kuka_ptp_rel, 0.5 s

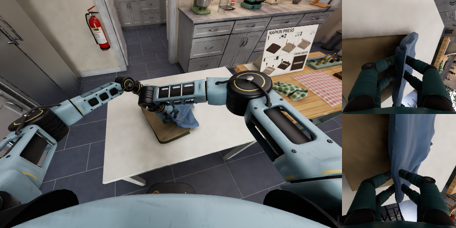R joints 89 -3 -108 78 -105 93 -39, 475 -2 116, 24 -39 -89, 47 -75 46, 1, tips 19 -12 129, 19 6 127, -19 9 129, -19 -10 129. L joints 64 37 -76 78 -91 45 -28, 616 82 116, 35 -57 -74, 38 -64 67, 5, tips 18 13 129, 19 -8 128, -19 -9 128, -19 11 129. Torso joints 712. Base. Head 0 54. Camera 128 1 622, 58 0 -81, 0 -100 0

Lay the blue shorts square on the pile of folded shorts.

R: PTP_REL {A1 -3.25, A2 -4.48, A3 -1.29, A4 -3.90, A5 -1.02, A6 -1.29, A7 1.85}
R: GRIP(0.0)
L: PTP_REL {A1 -3.28, A2 3.07, A3 0.48, A4 0.91, A5 2.15, A6 -1.36, A7 -4.56}
L: GRIP(0.0)
